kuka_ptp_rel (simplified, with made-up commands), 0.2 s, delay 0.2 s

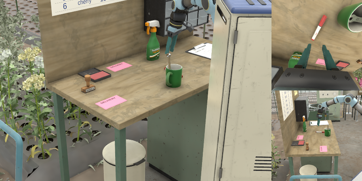R joints 60 44 -11 70 17 59 -44, 464 -746 972, 18 -9 -98, 53 85 1, 40. Torso joints 631. Camera 571 1227 1695, 3 -90 -43, -100 -3 0

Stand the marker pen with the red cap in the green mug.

PTP_REL {A1 -0.19, A2 4.69, A3 -1.75, A4 -7.14, A5 -0.09, A6 6.15, A7 7.70}
